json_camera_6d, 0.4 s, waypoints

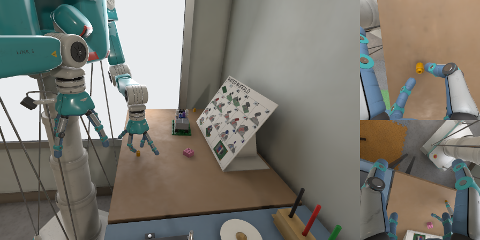R -255 45 516, -6 90 43, 27 -40 87, 126, tips 0 -73 123, 72 0 123, 0 72 123, -72 0 123. L -164 107 786, -6 91 41, 49 -33 80, 26, tips 0 20 123, 96 0 108, 0 -20 123, -90 0 113. Base. Camera 478, 6 -90 -42
{"right": {"position": [-0.255, 0.045, 0.516], "rotation": [-0.960, -0.170, 0.224, 0.275, -0.400, 0.875], "gripper": 0.126, "thumb": [0.000, -0.073, 0.123], "index": [0.072, 0.000, 0.123], "middle": [0.000, 0.072, 0.123], "ring": [-0.072, 0.000, 0.123]}, "left": {"position": [-0.164, 0.107, 0.786], "rotation": [-0.867, -0.252, 0.430, 0.495, -0.334, 0.802], "gripper": 0.026, "thumb": [0.000, 0.020, 0.123], "index": [0.096, 0.000, 0.108], "middle": [0.000, -0.020, 0.123], "ring": [-0.090, 0.000, 0.113]}, "base": [0.000, 0.000, 0.000]}

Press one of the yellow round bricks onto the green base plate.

{"right": {"position": [-0.255, 0.045, 0.516], "rotation": [-0.960, -0.170, 0.224, 0.275, -0.400, 0.875], "gripper": 0.126, "thumb": [0.000, -0.073, 0.123], "index": [0.072, 0.000, 0.123], "middle": [0.000, 0.072, 0.123], "ring": [-0.072, 0.000, 0.123]}, "left": {"position": [-0.165, 0.126, 0.795], "rotation": [-0.867, -0.251, 0.431, 0.496, -0.333, 0.802], "gripper": 0.028, "thumb": [0.000, 0.020, 0.123], "index": [0.096, 0.000, 0.108], "middle": [0.000, -0.020, 0.123], "ring": [-0.094, 0.000, 0.110]}, "base": [0.000, 0.000, 0.000]}
